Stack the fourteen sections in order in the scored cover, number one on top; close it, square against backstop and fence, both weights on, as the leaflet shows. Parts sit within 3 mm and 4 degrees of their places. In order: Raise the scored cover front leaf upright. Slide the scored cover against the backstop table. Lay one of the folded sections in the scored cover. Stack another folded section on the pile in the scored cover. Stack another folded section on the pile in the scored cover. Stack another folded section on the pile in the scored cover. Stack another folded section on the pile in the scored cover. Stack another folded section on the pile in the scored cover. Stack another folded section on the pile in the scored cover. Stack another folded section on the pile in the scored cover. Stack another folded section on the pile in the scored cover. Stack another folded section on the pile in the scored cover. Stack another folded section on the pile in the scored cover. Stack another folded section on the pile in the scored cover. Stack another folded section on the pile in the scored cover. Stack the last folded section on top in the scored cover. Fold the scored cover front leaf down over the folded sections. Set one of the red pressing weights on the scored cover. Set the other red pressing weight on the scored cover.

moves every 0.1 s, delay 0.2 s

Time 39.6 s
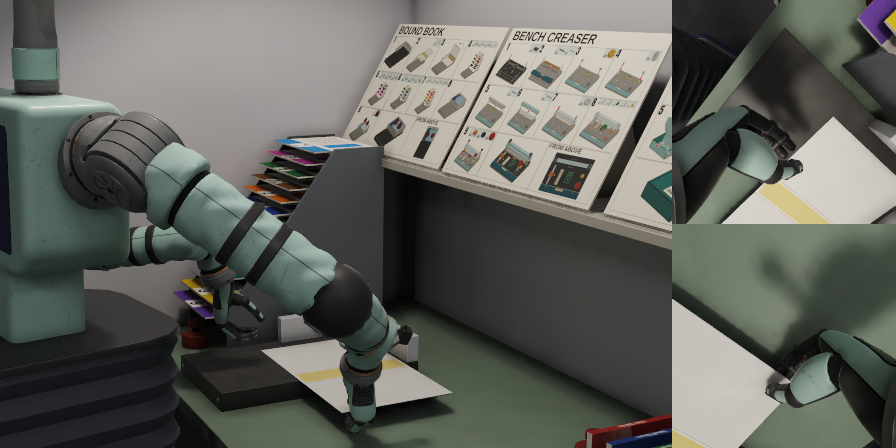C511 R506656661475544586512590458008t513529605i518549605m503550605e500585568 L463638717577551538545414522011t513473605i518448605m503448606e371602719

Rt500505500i500494500m500495500
R499499499502500501500t500505500m500495500
R499496499502499500500t501511496i499493497m500497498
R498479496497496496500t503523488i498486492m500494495
R497463494491492492500t504531482i498482489m501492494
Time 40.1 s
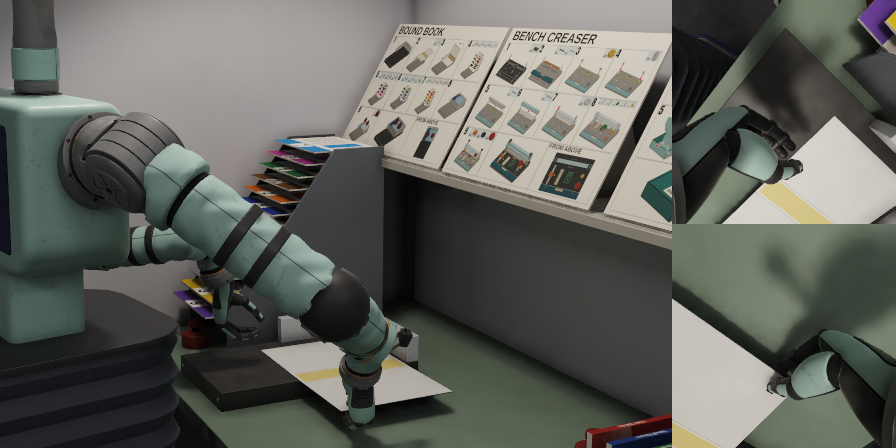C511 R506656661474540588511592461000t513532606i518544606m503544606e499585567 L463638717577551538545414522011t513473605i518448605m503448606e371602719

R500460497489488490500t504528483
R506464503489485490500t504527485i499479489m501489495
R512470509490483490500m500489494
R516474514491481490500
R518476515491481489500
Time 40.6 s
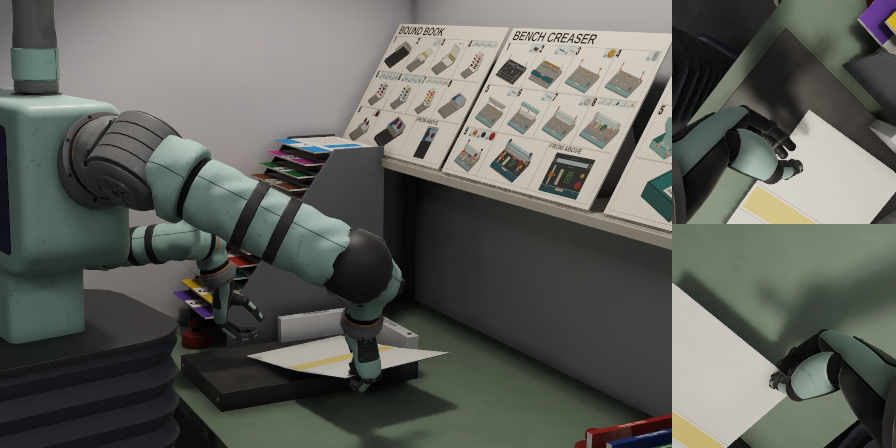C511 R509638661464560572537580452000t514537603i517545605m506545605e507571571 L463638717577550538545414522011t513473605i518448605m503448606e371602719

R517476515490481489500
R516477516491481489500
R515479518492482488500
R513481521493482487500
R511482524495482486500 L499499500
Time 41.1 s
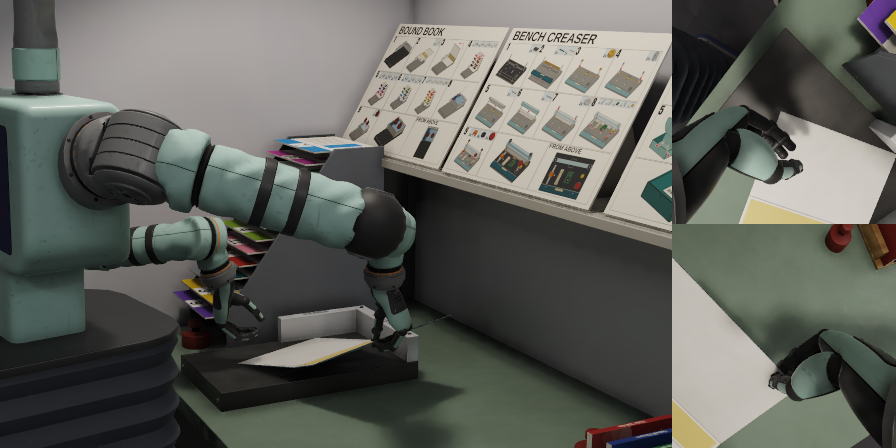C511 R518627669457578545568561459000t514537603i517545605m507544604e511561586 L463638717577550538545414522011t513473605i518448605m503448606e371602719

R509483525496483485500
R508485527496483485500
R508486528496482485500
R508487528497482484500
R507488529499482484500
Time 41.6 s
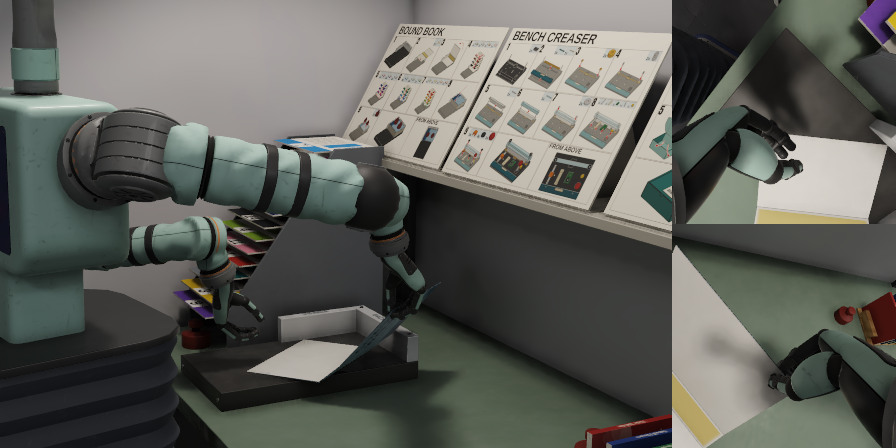C511 R525619682469592524592536483000t515536604i517545605m506543604e509556602 L463638717577551538545414522011t513473605i518448605m503448606e371602719

R506488530500483484500 L499500499
R505489531501483484500 L500508498499500502500
R504491532502483484500 L501516498498500505500
R503492534503484484500 L502520499497500506500
R503493534504484484500 L503520499497500505500e510503494
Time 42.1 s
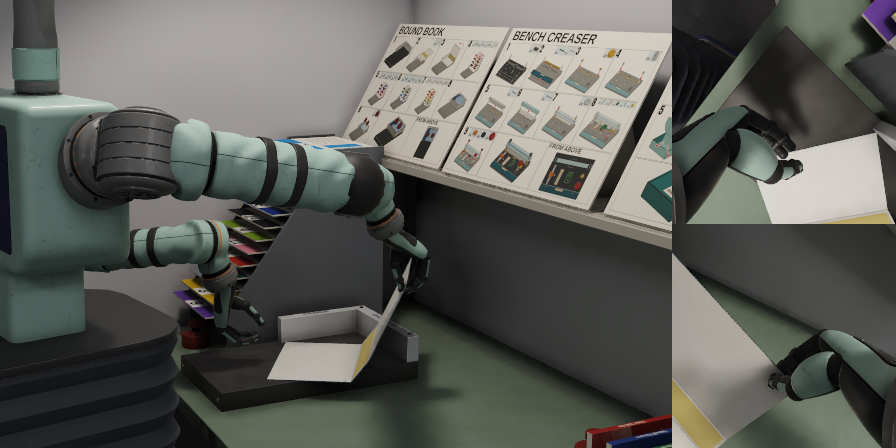C511 R529614697488598516599510511000t515536604i517545605m506543604e505555612 L463641717576553538547415523011t513473605i518448605m503448606e372602719

R502493533505486484500 L503514500498501503500e508503494
R500492531506488485500 L503508501
R498492530507490485500t501526485i498478488 L504506501500500500500
R498493527507492486500 L504505501
R498495516505495491500 L502502501
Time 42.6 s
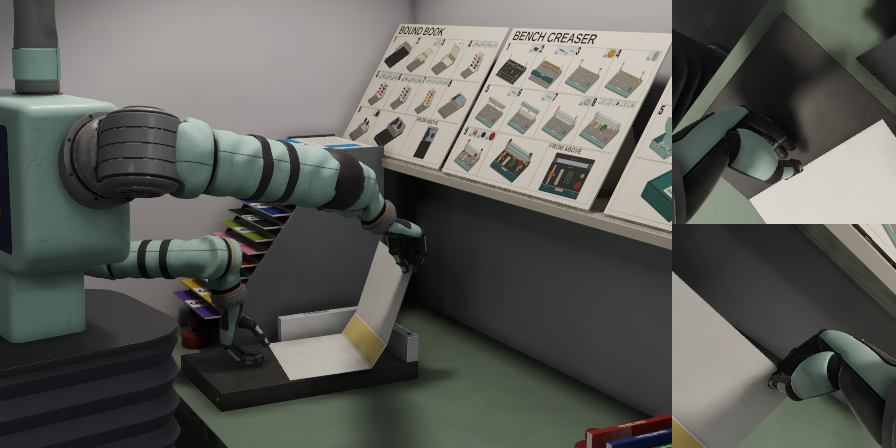C511 R532610717513596524590478538000t514536604i518545605m507544604e497556625 L465651717573559535553419526011t513473605i518448605m503448606e376603716

R499498505
Lm500499500
hold
hold
hold
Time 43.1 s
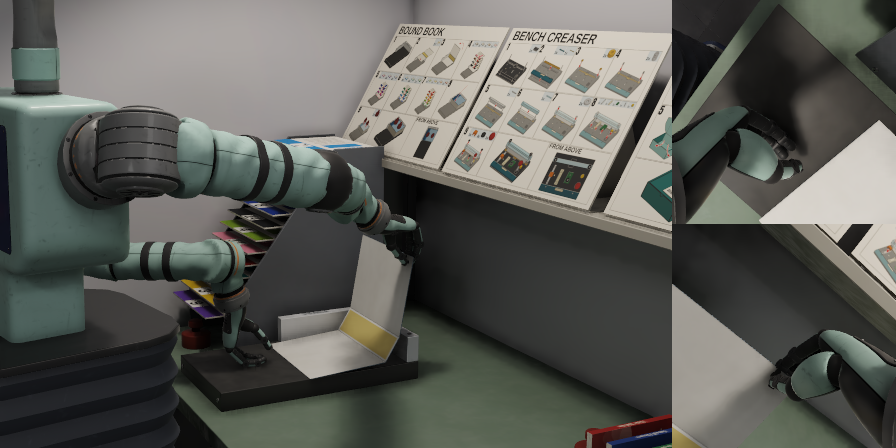C511 R532609722519594529586470540000t514536603i519545605m507544604e494556628 L466651718573559535553419526011t513473605i518448605m504449605e377603716

hold
Lm500498500
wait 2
R500498498501501500500 L512500505m500498501
R499498499 L524500512
R500499500501501501500 L527500513m500497502
R500499501501502501500 L525500512m500496502
R500499501501502500500t502526486i497479489m498489494 L521500509
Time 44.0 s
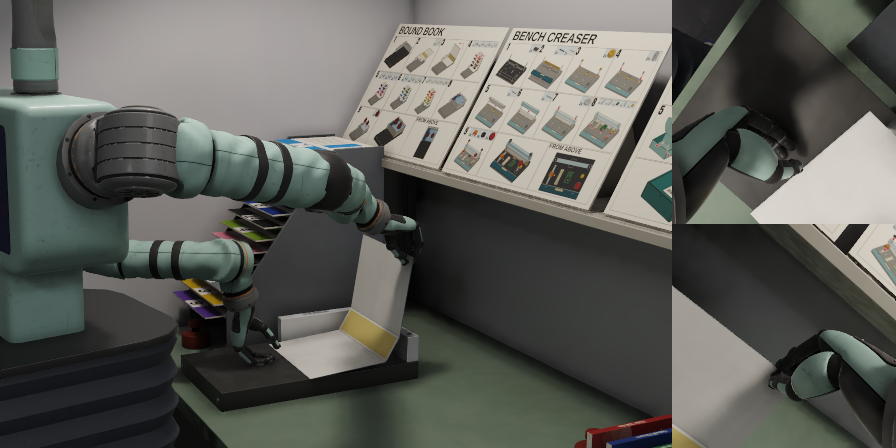C511 R531609722519594529587470539000t514537603i519545605m507544605e494557628 L473652722573559535553419526011t513473605i518448605m504450604e385601717

R499499500501501500500 L518500508m500495502
R499499500501501500500m497488493 L516500507m500494502
R499499500501501500500 L514499507
R499499500501501501500 L512499506m499493502
Rm500492496 L511500505m499493502
